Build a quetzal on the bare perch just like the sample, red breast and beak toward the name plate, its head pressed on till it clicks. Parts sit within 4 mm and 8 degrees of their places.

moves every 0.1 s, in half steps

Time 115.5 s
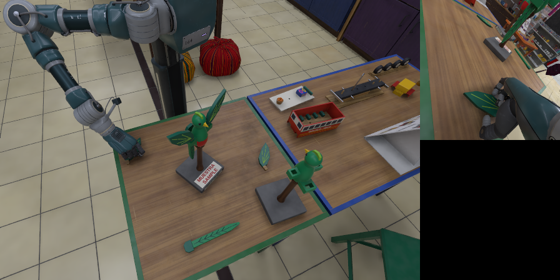C555 R424687363500600499588500453030t516516607i516578608m506544574r490540566l478539559e361589422

hold
Ri499500500
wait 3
Rt500502499i500497500
Rt500504499i500495500
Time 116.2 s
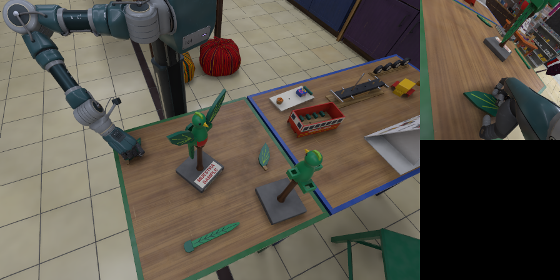C555 R424687363500600500588500453028t516517607i516577608m506544574r490540566l478539559e361589422

Rt501504499i501495500
Rt501505500i501495500
Ri501495500
Rt499500500i500499500
Rt499503499i500496499m500500498r500500498l501500499
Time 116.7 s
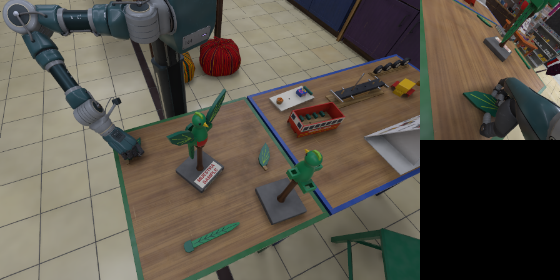C555 R424687363500600500588500453023t517520607i517572608m506544574r490540566l478539559e361589422

R502500502t500506498i501494497m500500497r500500497l501500497
Rt501507498i501493497m500500497
Rt501508498i501491497m500500497r500500497l501500497
Ri501492498m500500497r500500497
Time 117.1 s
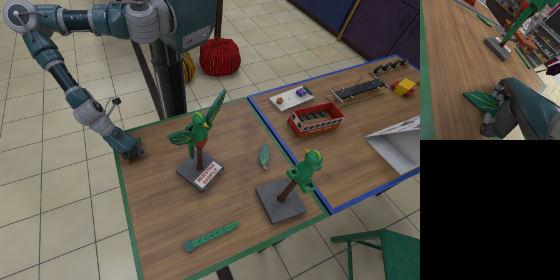C555 R424687363500600500588500453022t516521606i517572607m506544571r490540563l479539556e361589422

R504498500m500500497l500500498
R504490500m500500497r500500497l500500498
R504482500
R502472500m500500497r500501497l500501498
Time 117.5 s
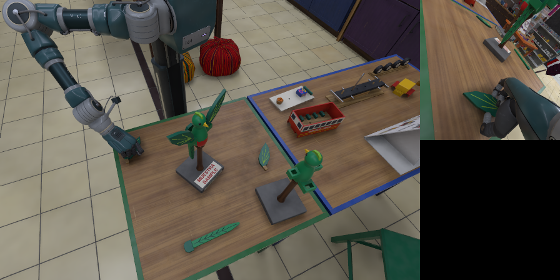C555 R424685363500600500588500453022t516521606i517572607m506544567r490540559l479540554e361588423

R502468500
R504478500m500500497l500501498
R504492500m500501498r500501499
hold
